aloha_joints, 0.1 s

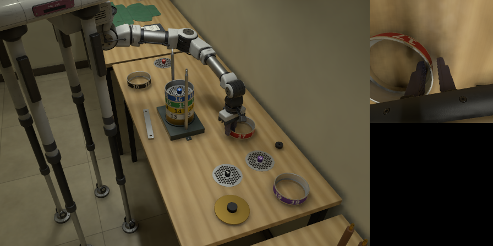R joints 25 82 97 77 96 81 -8, 498 -538 28, -1 0 -100, -100 9 1, 20. Torso joints 664. Base. Camera -383 -1276 1034, 49 58 -65, 77 -64 0
[0.444, 1.433, 1.698, 1.339, 1.670, 1.418, -0.136, 0.19, 0.664, 0.000, 0.000, 0.000]

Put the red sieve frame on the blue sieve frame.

[0.445, 1.433, 1.697, 1.338, 1.670, 1.419, -0.135, 0.00, 0.664, 0.000, 0.000, 0.000]
